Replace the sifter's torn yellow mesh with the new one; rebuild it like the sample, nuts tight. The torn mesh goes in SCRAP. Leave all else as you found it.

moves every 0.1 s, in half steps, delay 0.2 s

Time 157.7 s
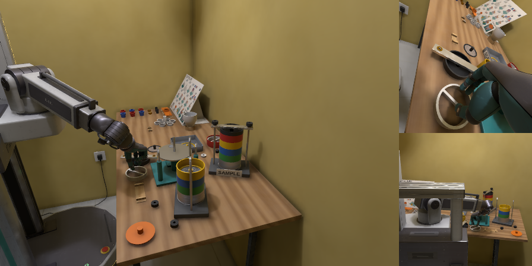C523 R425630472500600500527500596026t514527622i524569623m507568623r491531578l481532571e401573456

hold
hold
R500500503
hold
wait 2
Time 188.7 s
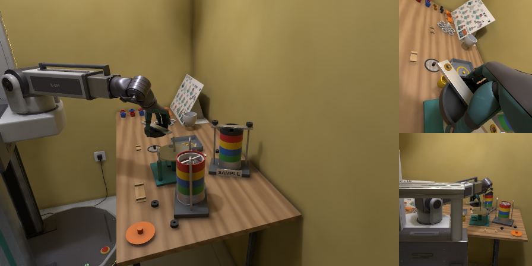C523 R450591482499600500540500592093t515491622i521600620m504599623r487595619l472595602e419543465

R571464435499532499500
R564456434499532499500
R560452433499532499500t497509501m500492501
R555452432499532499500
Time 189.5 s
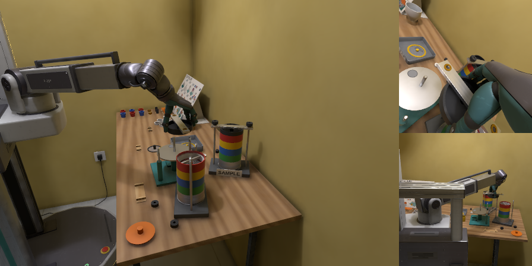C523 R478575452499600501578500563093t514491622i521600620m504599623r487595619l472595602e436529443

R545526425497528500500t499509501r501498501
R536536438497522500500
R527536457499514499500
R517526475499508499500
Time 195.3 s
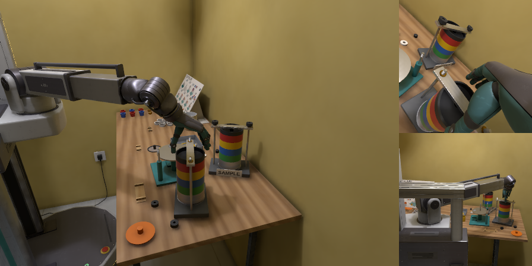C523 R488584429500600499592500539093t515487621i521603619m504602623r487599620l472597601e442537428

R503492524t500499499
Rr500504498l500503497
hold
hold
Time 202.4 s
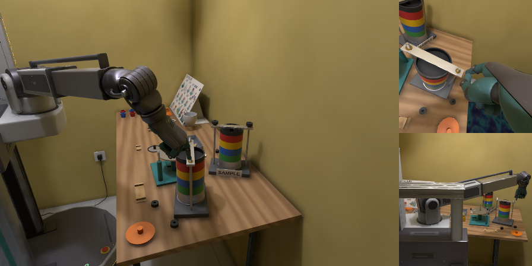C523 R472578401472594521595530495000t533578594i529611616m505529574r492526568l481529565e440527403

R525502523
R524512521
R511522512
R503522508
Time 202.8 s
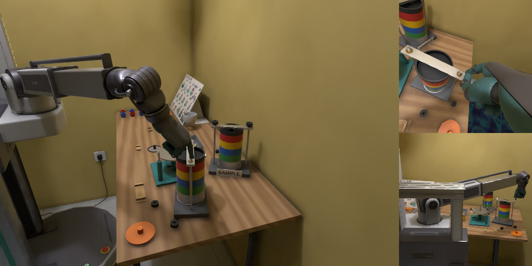C523 R475578403471594521595530496000t533578594i529611616m505529574r492526568l481529565e442527405

R500516506
R498510506
R495504506
R495502506i499499500
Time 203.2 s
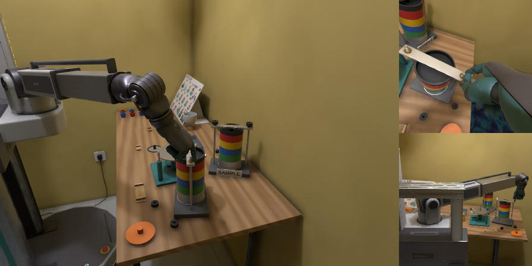C523 R476582405472594521595530495000t533578594i529611616m505529574r492526568l481529565e443531407

R496500507
R498500506500500500500
hold
R506496500
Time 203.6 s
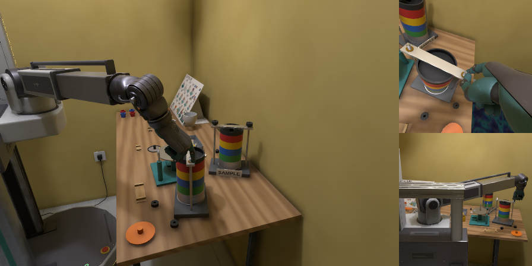C523 R475583405472594521595530495000t533578594i529612615m505529574r492526568l481529565e442531407

R510488495
R505476494
R498470493
R487478488
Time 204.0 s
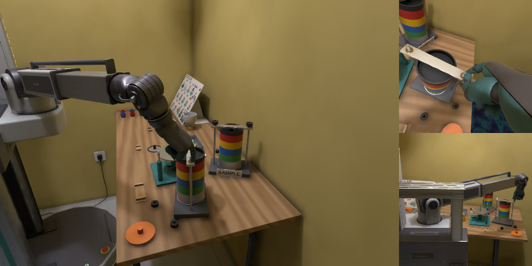C523 R475582405472594521595530495000t533578594i528610616m505529574r492526568l481529565e443530407

R478492483
R482498490
hold
hold
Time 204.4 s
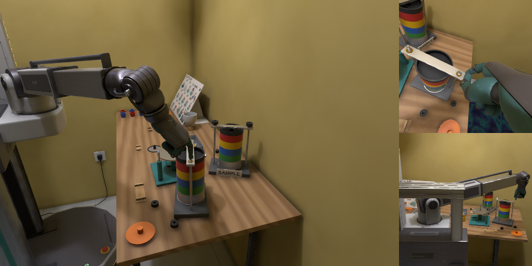C523 R473578402472594521595530495000t533578594i528610616m505529574r492526568l481529565e440527404

hold
R501500501
Rt499493507m500501505
Rt496469523i498497502m500511526r499501502
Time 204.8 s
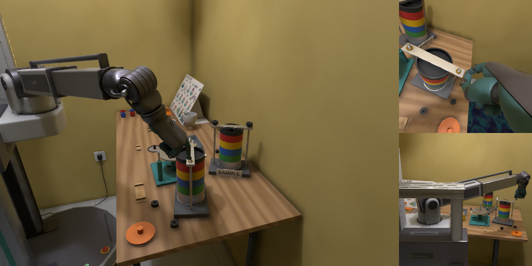C523 R472578401472594521595530495000t533578594i528610616m505529574r492526568l481529565e440527404

Rt491439529i496495503m500535544r500501503l501501502
Rt485425521i496494503m500566543r499503507l501502504
Rt485437507m501559525r500502505
Rm501541506
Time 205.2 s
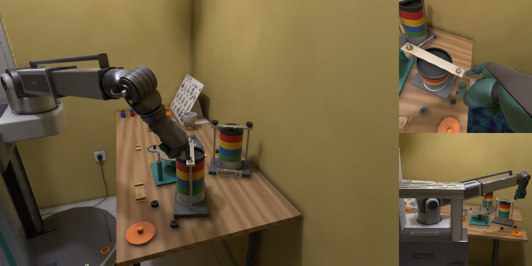C523 R472578401472594521595530496005t530553615i527608617m505539599r492527569l481529565e440527404

Rm501521499r500501502l501501501
Rr500501502l501501501
R499502504t500500499i500498501m500498500r499502503l501502502
R489514506497498497500t500505500i500495502m500491500
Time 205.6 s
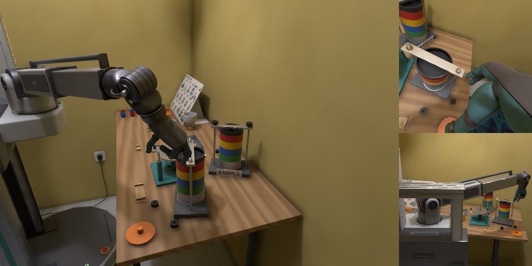C523 R472578401472594521595530496093t515491622i524604619m506600623r492529574l481531569e440527404

R477530511497494495500t500509500i500493502m500489499
R466550518495490490500t500511500i500491502m500490499
R459566522492486488500t500511500i500490502m500490500
R458576527491484486500t500511500m500489500
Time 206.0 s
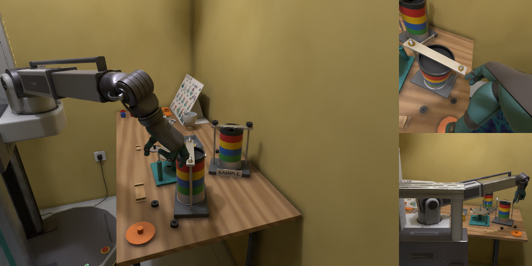C523 R469581402473594519596528497088t515495622i524599620m506596623r491531577l481532571e436530405

R462582528491484486500t500511500i500492501m500489500
R468584530492486485500t500509500i500491501m500489500
R472586531492486485500t500507500i500489501m500495500
R475586534492484485500t500506500i500489500m500495500
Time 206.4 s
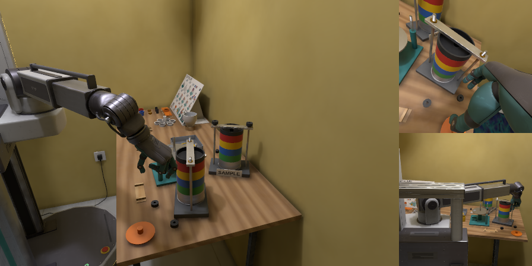C523 R461598407481598511598518507063t515508622i524589622m506583623r491531578l481532571e424545412

R481584537492484485500t500506500i500491500m500496500
R487582539494484486500t499506500i500498500
R493578542495486488500t499505500i500499500
R496562534497490489500t499500500i500498500
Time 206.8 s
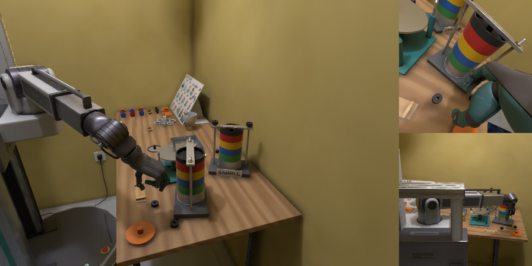C523 R456617413492600504598507517044t516517622i524576623m506575623r491531578l481532571e414562419

R499542523497492492500t500501500
R501520511t500501500i499497500m500499500
Ri499500500m501500500
Rm500501500
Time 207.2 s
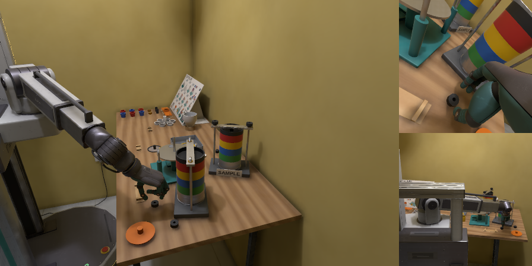C523 R455630420500600500597500525039t515520622i524574623m506573623r491531578l481532571e410575425

Ri500501500m500501500
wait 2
R500508503
R500518503t500502500i500497500m500499500
R500522503t500506500i500493500m500495500
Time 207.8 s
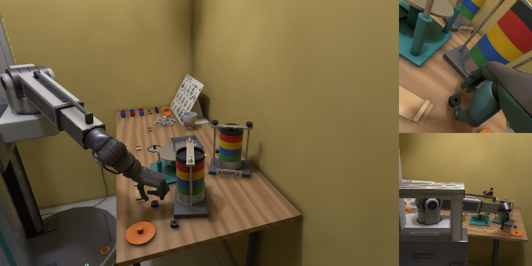C523 R455631420500600500597500526038t515521622i523574623m506574623r491531578l481532571e410575425

R499522501m500492500
R499522501t500505500i500493500m500495500
R500518503t500505500i500495500m500495500
R501510501t500505500m500496500
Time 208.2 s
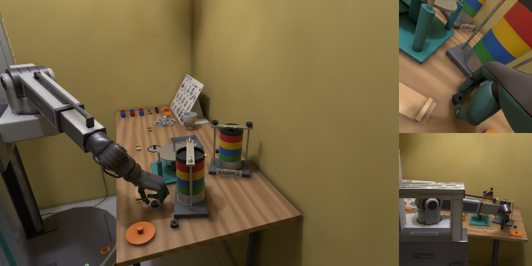C523 R454635420500600500597500526029t515525622i523568623m506570623r491531578l481532571e410579425

R501504501t500503499i500497500m500499500
Rt501510497i499493499m500497499r500499498l501500498
Rt502516494i499490498m500494497r500499496l502499496
Rt502518494i499489498m500492497
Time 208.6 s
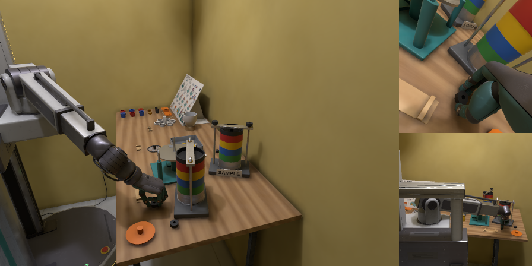C523 R454638420500600500597500526023t515528622i524565623m506566623r491531578l481532571e410581425

Rt503519493i498488497m499491497r500499496l502500496
R500498503t503518494m499492497r500499496l502500496
R499484504i498488497r500499496
R499464507500498500500r500499496l501500496
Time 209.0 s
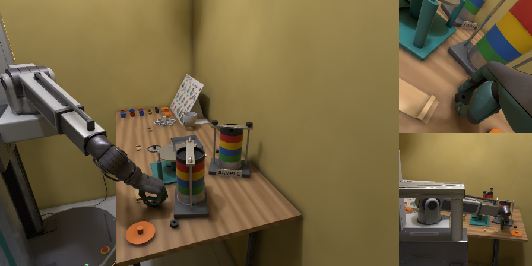C523 R454638420500600500597500526020t515529622i524564623m506564622r491530574l482531566e410581425

R498438517500494500500r500499496l501499496
R497418527500490500500
R498408533500486500500r500499496l501500496
R501406535501486501500
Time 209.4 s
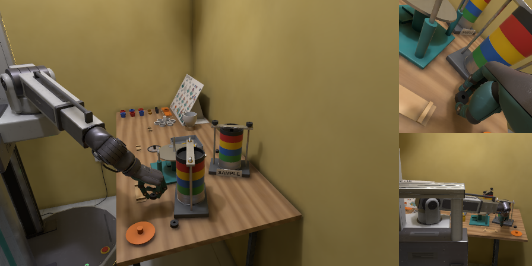C523 R454628423500600500596500529020t515529622i524564623m506564622r492529570l483531561e409575426

R509406538501484501500r500500496
R516408539500482500500
R525412538500482500500
R535416539501482501500r500501497
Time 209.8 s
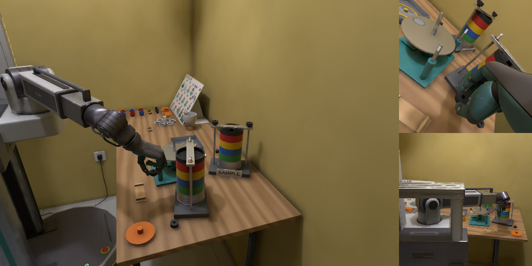C523 R454608430500600500592500539020t515529622i524564623m506564622r492528566l483531557e410558431

R546420536501480501500
R556424531500480500500
R564430525500480500500
R571438523500480500500
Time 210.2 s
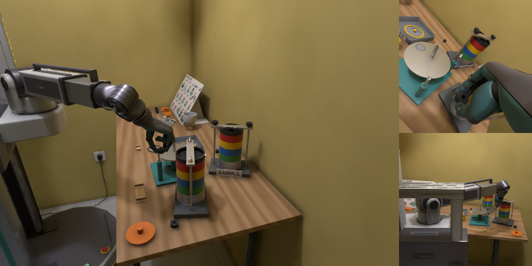C523 R462589438500600500585500552020t515529622i524564623m506564622r492529565l483531556e418542434

R576450522501482499500
R578462524501484499500
R566478519501488501500
R551488515500492500500m500494498
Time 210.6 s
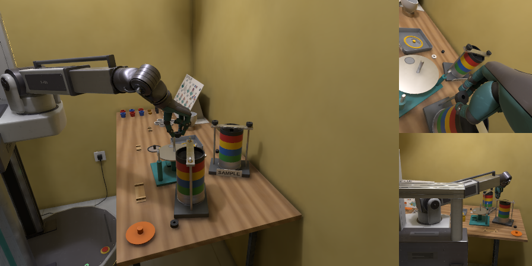C523 R478577443500600500577500564020t515529622i524564623m506564622r492529565l483531556e435531434

R526496510
R507498507
R500500503
hold
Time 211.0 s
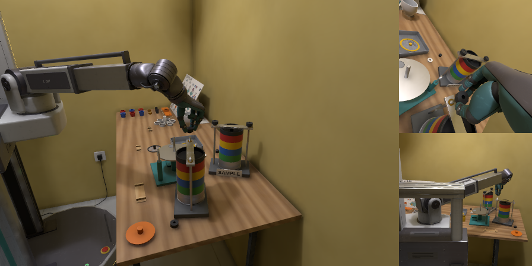C523 R486575445500600500574501568020t515529622i524564623m506564622r492529565l483531556e447528435

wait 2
R501502501
R501506501501500501500
R503510503
R503510503501500501500
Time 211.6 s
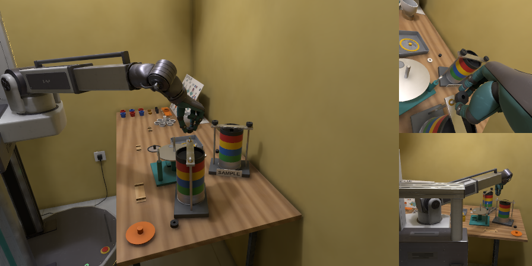C523 R486575445500600500574500567020t515529622i524564623m506564622r492529565l483531556e446528435

R503510503
R501510501501500501500
R501512501
R504512501
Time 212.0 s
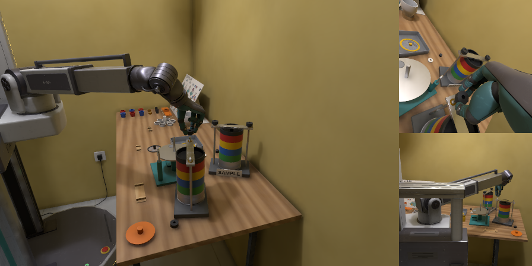C523 R487577445499600501574500567020t515529622i524564623m506564622r492529565l483531556e447530435

R503510503503504500500
R501510501503508500500t503519493i498487497
R501510501500510500500
R500510503497510500500
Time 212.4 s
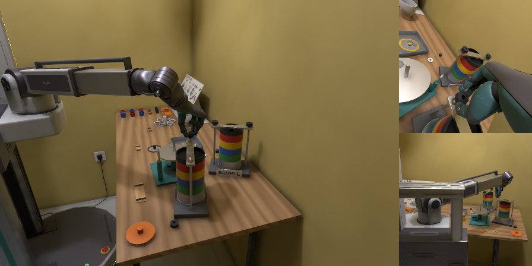C523 R487580445499600503575499566020t515529622i524564623m506564622r492529565l483531556e447532434

R501500501500498500500
hold
hold
hold
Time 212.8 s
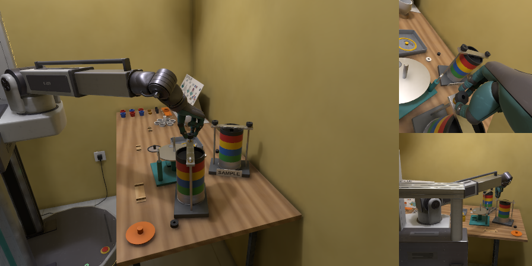C523 R487580445499600503577499564020t515529622i525564623m506564622r492529565l483531556e446533435

hold
hold
hold
R501498501500506500500
R500498503500510500500
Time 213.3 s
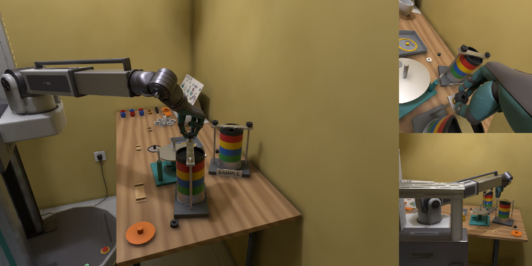C523 R487580445499600503576499565020t515529622i525564623m506564622r492529565l483531556e447533434

R500500503497512500500
R500500503497512500500
R502500504500512500500
R500502503500510500500
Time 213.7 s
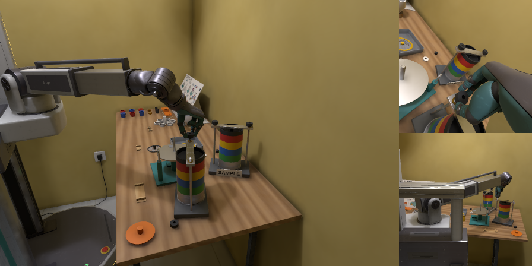C523 R487580445499600502581500559019t515529622i525564623m506564622r492529565l483531556e445533435

R500506503
R501508501
R501510501
R501510501
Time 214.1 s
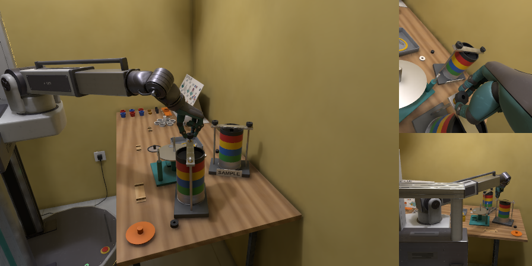C523 R487581445499600503584499554019t515529622i525564623m506564622r492529565l483531556e444533437

R501512501
R501510501
R501500501
hold
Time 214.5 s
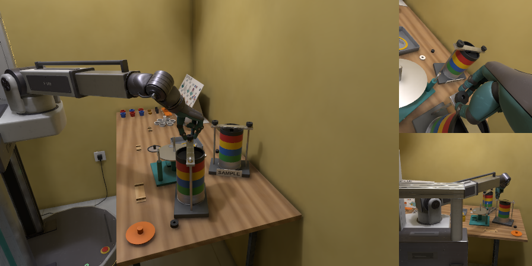C523 R487583445499600503584499554019t515529622i524563623m506563622r492529565l483531556e444535437

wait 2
Ri497487497m501495499
hold
R501500501499512499500
R501502501497550500500
R499502501494584500500
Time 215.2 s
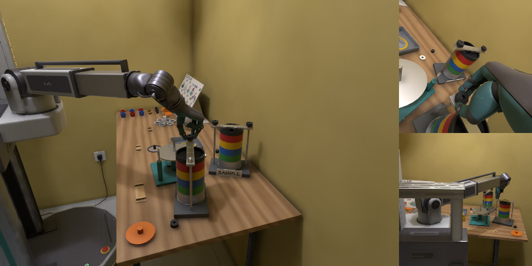C523 R487582445499600502584499554020t515529622i524564623m507563623r492529565l483531556e444535437

R499502501494600500500t503518494i498488497m499496498
R500502503496606499500
R500502503499606499500t504517495
R500500503499604499500t504518494m500495498
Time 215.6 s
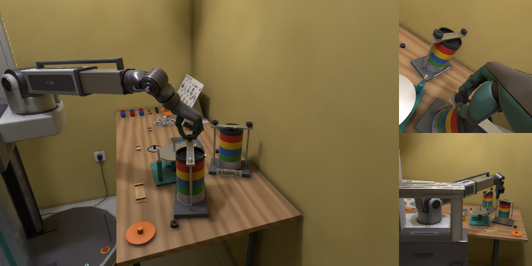C523 R486582445499600500600501505020t514529622i524563623m507564623r492529565l483531556e437535450

R500500503497604500500t505519494m500494498
R502500504497606500500
R502500504497606500500i498487497
R503500503497606500500
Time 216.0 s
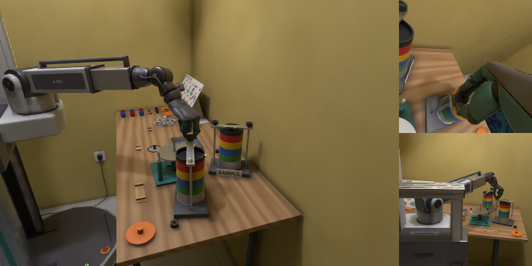C523 R486583445500600501574501433020t514529622i524563623m507564622r492529565l483531556e439535467

R503500503499606501500
R504500504499606501500t504514496i498491498m500496499
R504500504499606501500t501504499i499498500m500499500r500500499
R504500504499586501500t501500500i500501500m500501500r500500501l501500500
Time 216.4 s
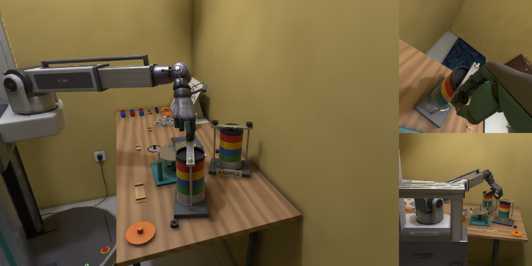C523 R486583445501600500505500400020t514528622i524563623m507564622r492529565l483531556e456535477

R503500503500508503500t501500500r499500500l500500499
R503500503501430501500t501499500i500501500m500500499r500500499l499500500
R500500503501394501500t501499500i500501500m500500499r500500499l500500501
R500500503499388501500t500496500i500503500m500503500l500500501
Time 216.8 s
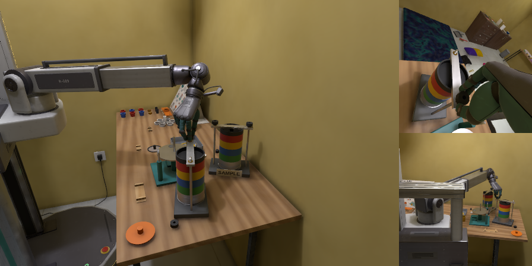C523 R487583445500600499459500409023t513527622i524565623m507566623r492529565l484531556e470535476

R500500503500388500500t500495500i500507500m500505500r500500503l500500502
R499500501500388500500t500497500i500505500r500501506l500500505
R500500500501388499500t501499500l500500510
R500498500501388499500t501501500m499500500r499502509l500500510
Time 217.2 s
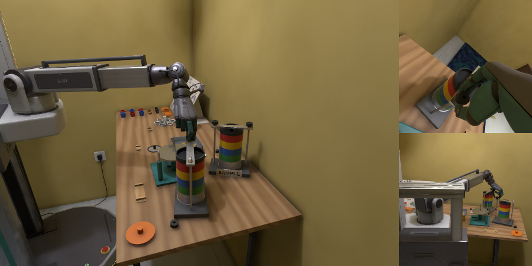C523 R486583446499600500536500407029t514524622i524568624m507569623r492529565l483531557e449535475

R500498500501388499500r499502507l499501508
R501498499501390499500t500504500i500494500m500498500r499502506l499502506
R503500497501390499500t500506500i500492500m500495500
R503500500503388500500r500500501
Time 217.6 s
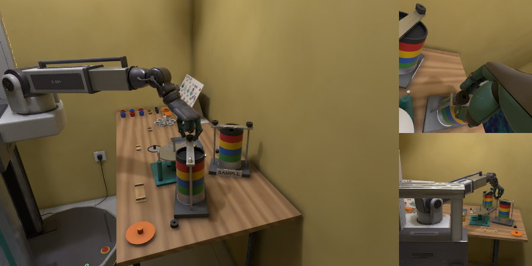C523 R486583446499600499593501464032t515524622i524571623m506571623r491530576l482531567e436535460

R503498500503386500500t500505500m500495500
R503498500503408500500t500501500i500496500m500499500
R503500500503488500500t500508497i499493499m500497499r500499498l501499499
R501500501503568500500t501516494i499490498m500495498r500499496l501499497
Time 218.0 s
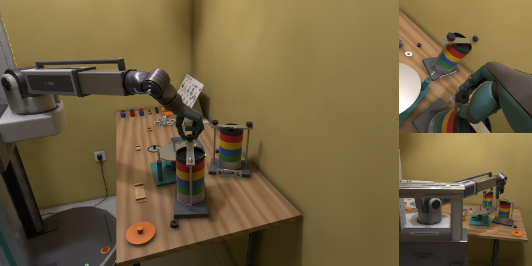C523 R486583445500600498590501544023t515528622i524566623m506567623r491531578l481533570e441535441

R499498504500604500500t502520493i498489498m500493497l502499496
R500498503499610499500t503518493r500499496l502500496
R501498501499612499500t504518494i497488497m499492497r500499496l502500496
R503498503499612499500t505518494r500499496l501499496
